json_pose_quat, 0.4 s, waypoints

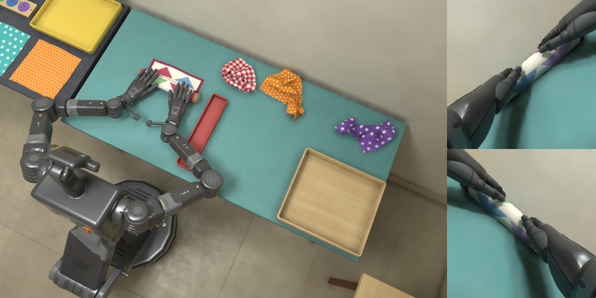R 620 -74 -12, 51 11 -86, 83 19 52, 30, tips 55 104 74, 27 143 97, 4 154 102, -17 145 98, -40 123 84. L 620 90 -11, 51 -10 -86, -84 17 -52, 29, tips 55 -104 74, 27 -143 97, 4 -153 102, -18 -145 98, -40 -123 85. Base. Camera 71 -559 1626, 25 11 -96, 43 -90 1
{"right": {"position": [0.620, -0.074, -0.012], "rotation": [0.170, 0.601, 0.753, 0.209], "gripper": 0.030, "thumb": [0.055, 0.104, 0.074], "index": [0.027, 0.143, 0.097], "middle": [0.004, 0.154, 0.102], "ring": [-0.017, 0.145, 0.098], "little": [-0.040, 0.123, 0.084]}, "left": {"position": [0.620, 0.090, -0.011], "rotation": [0.170, -0.609, 0.746, -0.206], "gripper": 0.029, "thumb": [0.055, -0.104, 0.074], "index": [0.027, -0.143, 0.097], "middle": [0.004, -0.153, 0.102], "ring": [-0.018, -0.145, 0.098], "little": [-0.040, -0.123, 0.085]}, "base": [0.000, 0.000, 0.000]}

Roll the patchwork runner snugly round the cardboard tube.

{"right": {"position": [0.635, -0.074, -0.013], "rotation": [0.169, 0.601, 0.752, 0.209], "gripper": 0.029, "middle": [0.004, 0.153, 0.102], "ring": [-0.018, 0.145, 0.098], "little": [-0.039, 0.122, 0.086]}, "left": {"position": [0.635, 0.088, -0.014], "rotation": [0.165, -0.611, 0.746, -0.207], "gripper": 0.030, "thumb": [0.056, -0.104, 0.074], "index": [0.027, -0.144, 0.096], "ring": [-0.018, -0.144, 0.098], "little": [-0.039, -0.119, 0.090]}}
